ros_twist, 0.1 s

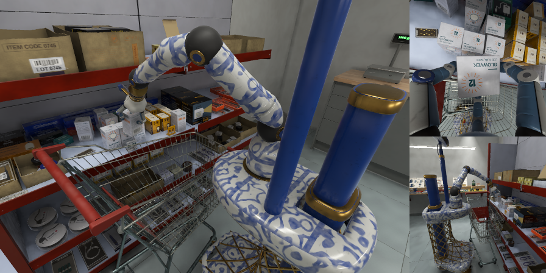R 634 208 988, 55 -9 -83, -27 -96 -8, 64, tips 0 -45 146, 37 22 146, -28 16 145. Base. Camera -211 607 1413, 60 -62 -50, -70 -71 5

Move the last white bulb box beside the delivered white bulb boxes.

twist: {linear: {x: 0.051, y: -0.161, z: -0.062}, angular: {x: 0.05, y: -0.08, z: -0.25}}
gripper: {position: 0.049}
thumb: {thumb_x: 0.000, thumb_y: 0.000, thumb_z: 0.000}
index: {index_x: 0.000, index_y: -0.021, index_z: -0.008}
middle: {middle_x: -0.010, middle_y: 0.007, middle_z: 0.002}
cmd_vel: {linear: {x: 0.000, y: 0.000}, angular: {z: 0.00}}
